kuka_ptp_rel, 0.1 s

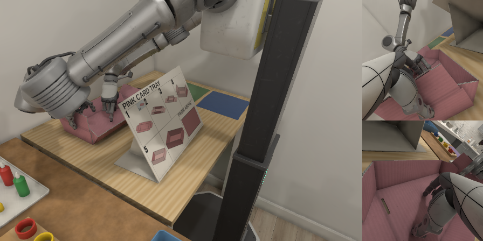R joints 54 5 -83 28 -61 59 71, 542 87 18, 0 1 -100, -52 85 1, 52, tips 11 3 134, 16 97 136, 7 47 79, -11 44 70. L joints 26 51 -43 82 120 -59 -90, 528 256 85, 0 -37 -93, -2 93 -37, 59, tips 10 1 133, 16 -101 135, 7 -47 81, -11 -43 72. Torso joints 940. Base. Camera -196 785 630, 40 -74 -54, -86 -51 7

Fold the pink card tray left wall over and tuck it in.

R: GRIP(54.9)
L: PTP_REL {A1 0.79, A2 0.46, A3 -2.09, A4 2.26, A5 -3.31, A6 2.22, A7 3.48}
L: GRIP(55.8)
